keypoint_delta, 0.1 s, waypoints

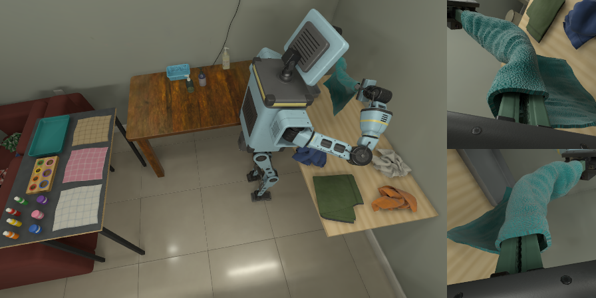R 705 933 1019, -12 49 86, 15 -85 51, 3. L 677 937 1214, 13 49 -86, -30 85 44, 6. Base. Camera 2207, -3 83 55, 100 4 0

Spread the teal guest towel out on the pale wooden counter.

R493509510505498502495505497 L494508509504507505492498498 B500500500
